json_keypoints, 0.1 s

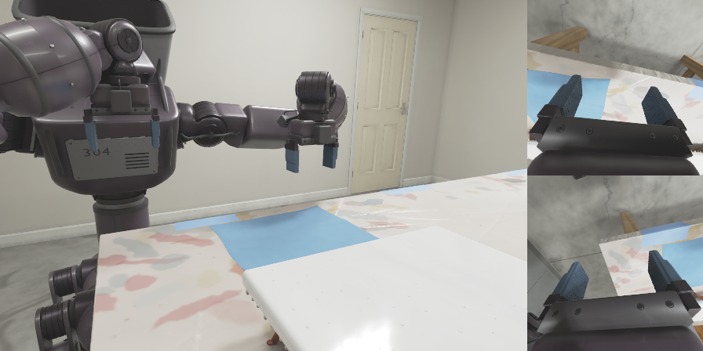R 459 20 1063, -1 0 -100, 4 100 0, 94. L 484 415 992, 0 0 -100, -5 100 0, 94. Camera 1105 4 1147, -88 41 -24, 42 91 1
{"right": {"points": [460.2, 19.5, 1182.6, 457.4, -37.4, 1062.6, 461.5, 76.5, 1062.6]}, "left": {"points": [484.3, 415.3, 1111.9, 481.7, 472.1, 991.8, 487.2, 358.2, 992.0]}}

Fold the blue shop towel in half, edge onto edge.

{"right": {"points": [466.3, 31.9, 1175.6, 456.1, -19.6, 1055.6, 477.2, 83.3, 1055.6]}, "left": {"points": [487.2, 414.9, 1108.9, 475.9, 466.0, 988.8, 499.0, 363.6, 989.0]}}
